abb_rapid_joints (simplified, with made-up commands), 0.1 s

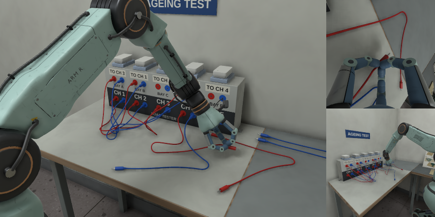R joints 2 42 89 123 -44 0, 568 -166 37, 15 -59 -79, -75 -59 29, 2, tips 0 -10 133, 6 3 130, -8 7 132. Torso joints 218. Base. Camera -153 -468 546, 71 56 -43, 61 -79 -3
MoveAbsJ [1.9,42.1,88.7,122.8,-43.6,-0.4], v10, fine, tool0;
g_MoveTo 2.3;
Set_thumb [0.0,-10.1,132.6];
Set_index [5.9,2.9,129.7];
Set_middle [-8.1,7.1,132.0];
Set_torso [217.8];
Set_base [0.0,0.0,0.0];

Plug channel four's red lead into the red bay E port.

MoveAbsJ [2.3,32.7,97.8,120.0,-34.7,-9.7], v400, fine, tool0;
g_MoveTo 0.0;
Set_thumb [0.0,-4.6,129.1];
Set_index [2.5,1.5,128.1];
Set_middle [-2.5,1.2,127.5];
Set_base [0.1,0.1,0.0];
